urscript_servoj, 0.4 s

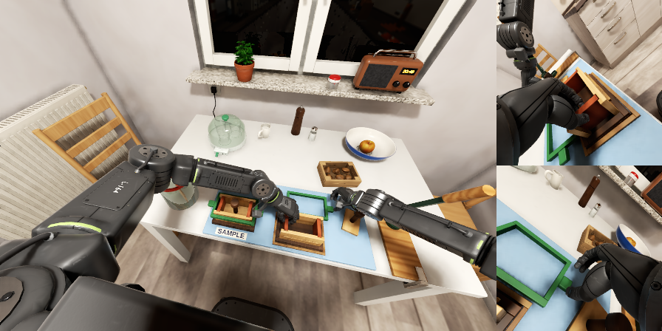R joints 61 53 -95 93 35 -36 69, 549 -237 68, 0 12 -99, 100 5 0, 36, tips 12 15 104, 19 64 106, 5 64 106, -8 34 56, -18 33 50. L joints 70 22 -106 89 96 -29 -37, 431 -57 82, 0 -8 -100, 4 100 -8, 8, tips 13 -29 104, 18 -49 105, 4 -49 105, -8 -34 56, -18 -33 50. Torso joints 773. Base. Camera 131 16 691, 65 15 -75, 22 -98 0
servoj([1.0695, 0.9239, -1.6557, 1.6189, 0.6026, -0.6340, 1.1975]) # right
rq_move(141) # right
set_thumb([0.012, 0.015, 0.104]) # right
set_index([0.019, 0.064, 0.106]) # right
set_middle([0.005, 0.064, 0.106]) # right
set_ring([-0.008, 0.034, 0.056]) # right
set_little([-0.018, 0.033, 0.050]) # right
servoj([1.2203, 0.3839, -1.8509, 1.5508, 1.6674, -0.5148, -0.6398]) # left
rq_move(229) # left
set_thumb([0.013, -0.029, 0.104]) # left
set_index([0.018, -0.049, 0.105]) # left
set_middle([0.004, -0.049, 0.105]) # left
set_ring([-0.008, -0.034, 0.056]) # left
set_little([-0.018, -0.033, 0.050]) # left
set_torso([0.773])
set_base([0.000, 0.000, 0.0000])

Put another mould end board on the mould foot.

servoj([1.0704, 0.9244, -1.6557, 1.6198, 0.6035, -0.6349, 1.1970]) # right
rq_move(140) # right
set_index([0.020, 0.064, 0.106]) # right
set_little([-0.017, 0.033, 0.050]) # right
servoj([1.1163, 0.4078, -1.7018, 1.5558, 1.5546, -0.6190, -0.6259]) # left
rq_move(219) # left
set_thumb([0.013, -0.027, 0.104]) # left
set_index([0.018, -0.052, 0.105]) # left
set_middle([0.004, -0.051, 0.105]) # left
set_little([-0.018, -0.032, 0.051]) # left
